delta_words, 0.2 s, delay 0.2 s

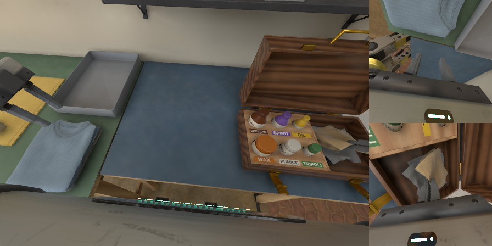R 513 400 173, 5 86 50, 8 -50 86, 3. L -343 294 214, 34 94 -3, 9 0 100, 45. Base. Head 5 58. Camera 482, 0 85 53, 100 0 0

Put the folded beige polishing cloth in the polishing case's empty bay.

R down 8 near 7 open 2 L right 0 B500500500
